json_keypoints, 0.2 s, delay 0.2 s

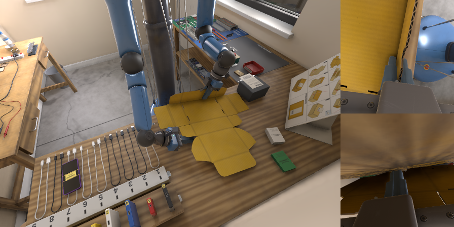R 571 -120 29, 13 85 -51, -99 16 0, 0. L 378 62 64, -2 -41 -91, -100 5 0, 7. Base. Camera 882 -307 688, -59 19 -78, 39 92 -6
{"right": {"points": [555.2, -222.1, 90.0, 581.2, -121.6, 28.9, 561.5, -118.5, 28.9]}, "left": {"points": [380.9, 111.3, 173.7, 364.9, 63.0, 64.2, 392.0, 61.6, 64.2]}, "base": [0.0, 0.0, 0.000]}

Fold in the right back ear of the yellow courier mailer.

{"right": {"points": [568.0, -220.1, 116.3, 609.1, -124.2, 56.3, 590.0, -118.4, 55.7]}, "left": {"points": [381.1, 106.0, 166.8, 368.6, 61.7, 55.5, 388.8, 60.7, 55.5]}, "base": [0.0, 0.1, 0.000]}
